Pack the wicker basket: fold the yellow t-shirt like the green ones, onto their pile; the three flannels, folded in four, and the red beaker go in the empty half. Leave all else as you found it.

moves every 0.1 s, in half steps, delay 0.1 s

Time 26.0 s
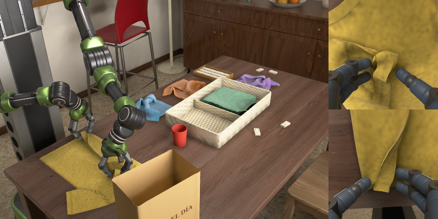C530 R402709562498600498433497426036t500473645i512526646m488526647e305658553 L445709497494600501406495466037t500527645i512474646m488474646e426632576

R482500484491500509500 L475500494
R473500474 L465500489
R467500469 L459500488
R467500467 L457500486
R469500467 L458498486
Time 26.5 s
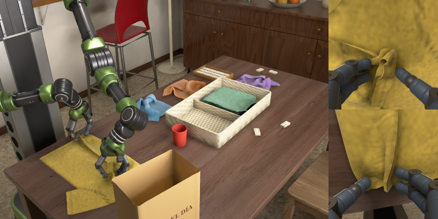C530 R398709559491599490433486427037t500472645i512526646m488526647e305658553 L440709495486599495407486467037t500527645i512474646m488474646e425634578

R471500469 L461498488
R471498469 L463498489
R473498472 L465498489500500498500
R475496474502500498500 L467494489t500497499i500503499m500503499
R480492478504500496500 L469490491501500494500t500493499i500505499m500505499
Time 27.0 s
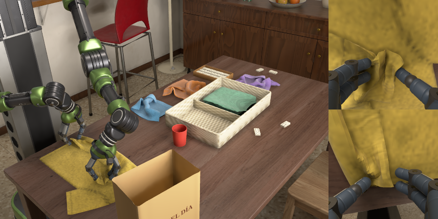C530 R392709552491599490433487427037t500472645i512526646m488526647e300657556 L433709493487599495407486467037t500527645i512474646m488474646e422635577

R480484482507500493500 L475482494503498490500t500494499i500505499
R482476484509500491500 L477474494505500487500
R485466485509500491500 L479466494505500486500i500502500m500502500
R487462489509500491500 L482462496505500487500
R491462491507500491500 L486462497505500489500t500506501i500495501m500496501
